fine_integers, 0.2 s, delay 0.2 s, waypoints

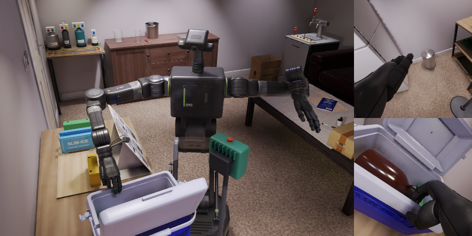R 568 -334 951, 8 4 -100, 88 47 9, 16, tips 15 33 123, 24 63 126, 6 64 126, -10 41 57, -22 41 52. L 343 424 1161, 16 -26 -95, -83 -56 1, 29, tips 55 -104 74, 26 -143 97, 4 -153 102, -17 -145 98, -40 -123 85. Base. Camera 1491 -28 1817, -87 -5 -49, -6 100 0
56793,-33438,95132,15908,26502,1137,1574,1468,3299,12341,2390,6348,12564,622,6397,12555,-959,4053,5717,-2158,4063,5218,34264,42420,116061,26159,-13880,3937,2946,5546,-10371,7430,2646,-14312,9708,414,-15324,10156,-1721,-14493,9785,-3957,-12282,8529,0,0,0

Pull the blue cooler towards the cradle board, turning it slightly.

55346,-33811,95259,16302,26247,1120,199,1668,4499,11941,2145,5048,12094,522,5297,12055,-1056,4271,5593,-2134,4086,5144,34154,42417,116111,26167,-13889,3978,2973,5556,-10366,7432,2654,-14324,9694,420,-15400,10091,-1714,-14491,9787,-3948,-12242,8617,-36,-7,-13
